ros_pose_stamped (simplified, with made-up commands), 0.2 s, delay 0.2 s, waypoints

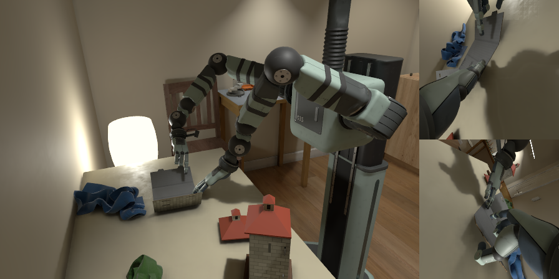R 524 -202 37, 22 20 -96, 5 98 21, 42, tips 13 11 90, 18 94 102, 5 37 62, -8 34 56. L 444 -30 2, -12 5 -99, -94 31 13, 25, tips 47 -87 62, 22 -121 81, 4 -128 86, -15 -120 84. Base. Camera 721 756 568, -29 -87 -40, -94 33 -5
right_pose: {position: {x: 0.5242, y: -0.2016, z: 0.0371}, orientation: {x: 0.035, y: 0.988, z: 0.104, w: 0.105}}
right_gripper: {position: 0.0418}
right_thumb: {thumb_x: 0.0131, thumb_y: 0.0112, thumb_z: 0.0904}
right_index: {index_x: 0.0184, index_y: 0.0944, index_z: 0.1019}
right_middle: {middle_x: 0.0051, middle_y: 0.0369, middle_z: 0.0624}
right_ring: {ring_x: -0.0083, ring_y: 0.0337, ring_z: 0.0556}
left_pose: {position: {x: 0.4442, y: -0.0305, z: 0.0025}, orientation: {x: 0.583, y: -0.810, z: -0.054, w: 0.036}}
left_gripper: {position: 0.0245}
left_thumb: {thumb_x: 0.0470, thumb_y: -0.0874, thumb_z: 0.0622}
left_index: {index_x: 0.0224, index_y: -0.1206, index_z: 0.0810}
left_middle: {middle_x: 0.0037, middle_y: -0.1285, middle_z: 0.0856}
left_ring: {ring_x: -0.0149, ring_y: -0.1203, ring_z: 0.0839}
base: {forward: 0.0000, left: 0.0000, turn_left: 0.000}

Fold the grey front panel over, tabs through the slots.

right_pose: {position: {x: 0.5406, y: -0.2032, z: 0.0292}, orientation: {x: 0.035, y: 0.988, z: 0.104, w: 0.105}}
right_gripper: {position: 0.0413}
right_thumb: {thumb_x: 0.0122, thumb_y: 0.0117, thumb_z: 0.0900}
right_index: {index_x: 0.0188, index_y: 0.0934, index_z: 0.1018}
right_middle: {middle_x: 0.0051, middle_y: 0.0369, middle_z: 0.0625}
right_ring: {ring_x: -0.0083, ring_y: 0.0337, ring_z: 0.0557}
left_pose: {position: {x: 0.4407, y: -0.0284, z: -0.0024}, orientation: {x: 0.583, y: -0.808, z: -0.068, w: 0.048}}
left_gripper: {position: 0.0102}
left_thumb: {thumb_x: 0.0463, thumb_y: -0.0878, thumb_z: 0.0621}
left_index: {index_x: 0.0225, index_y: -0.1205, index_z: 0.0810}
left_middle: {middle_x: 0.0027, middle_y: -0.1166, middle_z: 0.0965}
left_ring: {ring_x: -0.0145, ring_y: -0.1224, ring_z: 0.0809}
base: {forward: 0.0002, left: -0.0007, turn_left: 0.000}
